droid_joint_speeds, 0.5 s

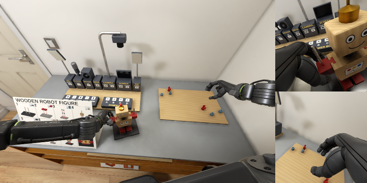R joints 30 118 -61 126 32 -9 96, 401 -440 1133, 26 28 -93, 93 -31 17, 35, tips 13 15 104, 20 63 105, 5 63 105, -8 34 55, -18 33 50. L joints 76 42 -115 122 15 -56 121, 444 60 979, 2 -38 -92, -100 -6 0, 35, tips 13 -16 104, 20 -63 105, 5 -63 106, -9 -36 47, -18 -35 43. Torso joints 873. Base. Head -12 48. Camera 130 -19 1541, 65 -14 -74, -21 -98 0

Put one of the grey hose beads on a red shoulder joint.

[0.00, 0.00, 0.00, 0.00, 0.00, 0.00, 0.00, 0.57, 0.000, 0.000, 0.000, 0.000, 0.000, 0.000, 0.000, 0.000, 0.000, 0.000, 0.000, 0.000, 0.000, 0.000, 0.000, 0.26, 0.07, 0.04, 0.21, 0.30, -0.10, -0.09, 0.56, 0.000, 0.000, 0.000, 0.000, 0.000, 0.000, 0.000, 0.003, 0.000, 0.000, 0.005, 0.012, 0.002, 0.004, 0.010, 0.000, 0.000, 0.000, 0.000, 0.00, 0.00]
